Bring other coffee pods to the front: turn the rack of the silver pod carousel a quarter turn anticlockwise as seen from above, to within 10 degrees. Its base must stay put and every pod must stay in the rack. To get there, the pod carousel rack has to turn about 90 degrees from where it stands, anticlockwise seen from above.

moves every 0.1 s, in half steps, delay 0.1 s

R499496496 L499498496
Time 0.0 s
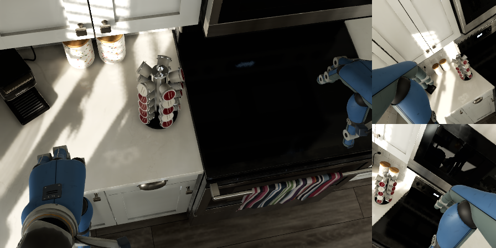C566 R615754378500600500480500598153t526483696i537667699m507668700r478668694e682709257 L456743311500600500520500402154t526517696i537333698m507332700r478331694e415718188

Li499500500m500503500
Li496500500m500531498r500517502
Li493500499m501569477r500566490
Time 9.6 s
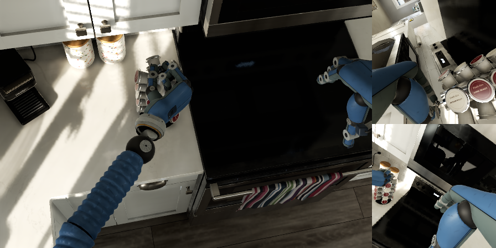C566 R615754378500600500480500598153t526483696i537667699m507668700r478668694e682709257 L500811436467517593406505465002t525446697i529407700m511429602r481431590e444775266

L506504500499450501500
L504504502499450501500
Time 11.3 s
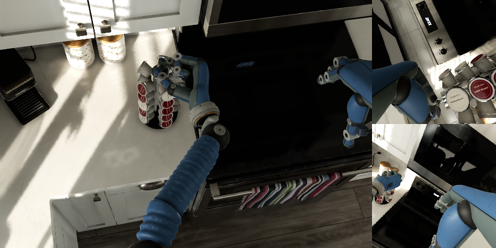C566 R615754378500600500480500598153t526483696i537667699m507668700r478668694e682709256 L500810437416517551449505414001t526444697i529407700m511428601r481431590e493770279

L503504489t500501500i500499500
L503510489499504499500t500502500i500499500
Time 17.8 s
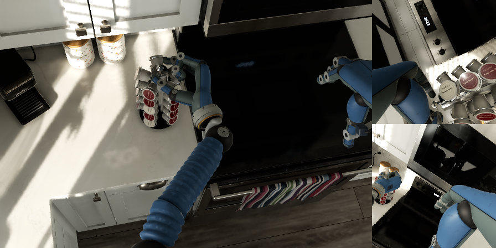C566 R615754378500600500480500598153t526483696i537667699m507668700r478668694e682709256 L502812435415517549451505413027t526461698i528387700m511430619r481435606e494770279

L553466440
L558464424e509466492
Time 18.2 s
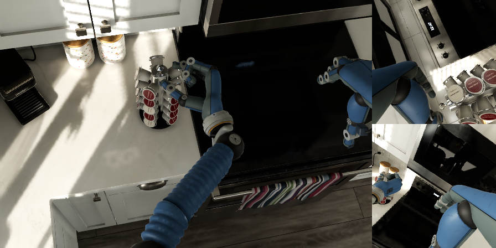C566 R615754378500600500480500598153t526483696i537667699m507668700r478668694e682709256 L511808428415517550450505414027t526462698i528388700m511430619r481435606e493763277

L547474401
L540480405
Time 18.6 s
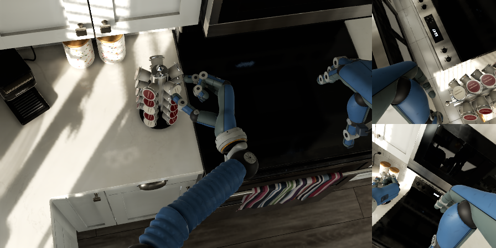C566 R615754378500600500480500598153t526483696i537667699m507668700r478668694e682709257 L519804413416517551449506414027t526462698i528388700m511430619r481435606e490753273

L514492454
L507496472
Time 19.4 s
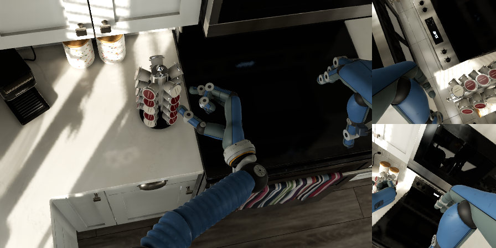C566 R615754378500600500480500598153t526483696i537667699m507668700r478668694e682709257 L523803404415517549451505413027t526462698i528388700m511430619r481435606e490749272

hold
hold
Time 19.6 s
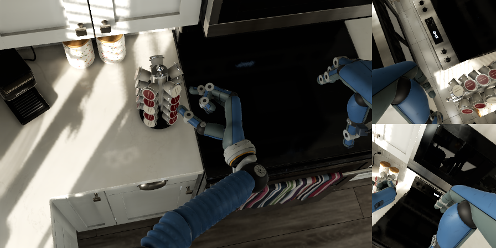C566 R615754378500600500480500598153t526483696i537667699m507668700r478668694e682709257 L523803404415517549451505413027t526462698i528388700m511430619r481435606e490749272

hold
hold
L497496494
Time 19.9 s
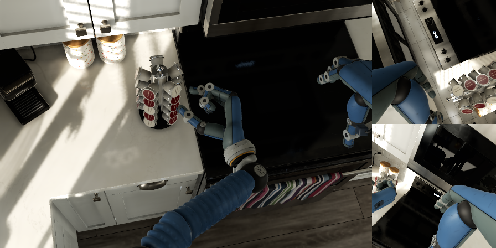C566 R615754378500600500480500598153t526483696i537667699m507668700r478668694e682709257 L523803404415517549451505413027t526462698i528388700m511430619r481435606e490749272

hold
hold
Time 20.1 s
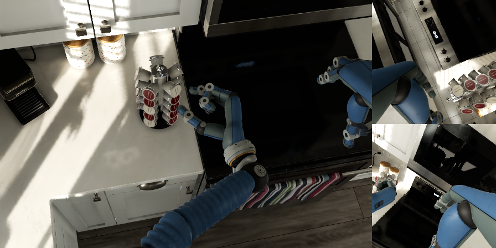C566 R615754378500600500480500598153t526483696i537667699m507668700r478668694e682709257 L523803404415517549451505413027t526462698i528388700m511430619r481435606e490749272

hold
hold
hold
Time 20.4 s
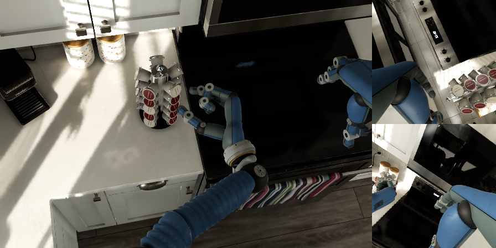C566 R615754378500600500480500598153t526483696i537667699m507668700r478668694e682709257 L522803404415517549451505413027t526462698i528388700m511430619r481435606e490749272

done
